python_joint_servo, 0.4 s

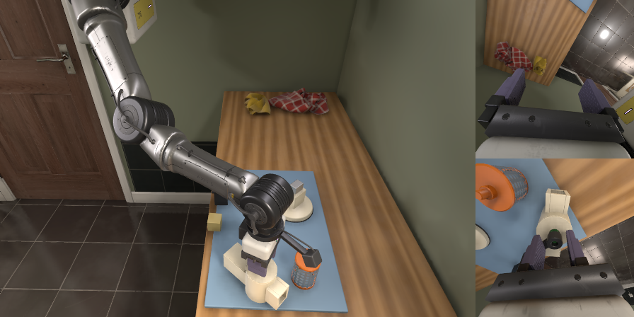R joints 30 45 7 45 33 -88 172, 457 -699 130, 0 0 -100, -44 -90 0, 39. L joints 94 16 -66 92 -82 106 5, 495 1 560, -2 -15 -99, -96 -28 7, 94. Torso joints 545. Camera 412 -1063 679, -1 79 -61, 100 2 0
right.servo_j([0.521, 0.782, 0.128, 0.782, 0.572, -1.532, 2.996])
right.gripper.move(0.039)
left.servo_j([1.642, 0.277, -1.156, 1.600, -1.423, 1.855, 0.093])
left.gripper.move(0.094)
torso.move(0.545)

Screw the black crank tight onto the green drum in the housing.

right.servo_j([0.518, 0.811, 0.057, 0.788, 0.640, -1.523, 2.534])
right.gripper.move(0.035)
left.servo_j([1.642, 0.278, -1.156, 1.601, -1.423, 1.855, 0.093])
